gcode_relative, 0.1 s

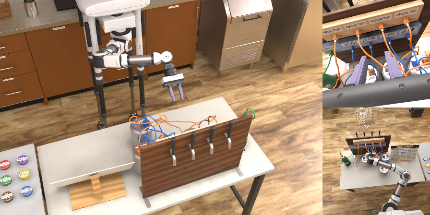R 872 120 1196, 81 -3 -59, -2 -100 3, 36. Base. Camera 2066 -445 2450, -66 26 -71, 36 93 1

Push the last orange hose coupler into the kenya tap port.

G91 G1 X-21.8 Y7.1 Z-4.5 A-0.6 B-1.5 C-0.1 S36.3
